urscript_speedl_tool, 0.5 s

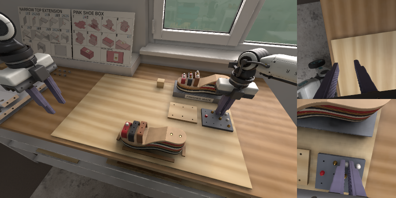R 330 446 370, 0 100 0, 97 0 -25, 9. L -333 330 304, 0 100 0, 24 0 97, 40. Base. Camera 481, 0 70 71, 100 0 0

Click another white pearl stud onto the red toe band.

speedl(in_tool([-0.023, -0.040, -0.104, 0.00, 0.00, 0.00]), a=5) # right
rq_move(255) # right
speedl(in_tool([0.000, 0.000, 0.000, 0.00, 0.00, 0.00]), a=5) # left
rq_move(176) # left
set_base([0.000, 0.000, 0.000])
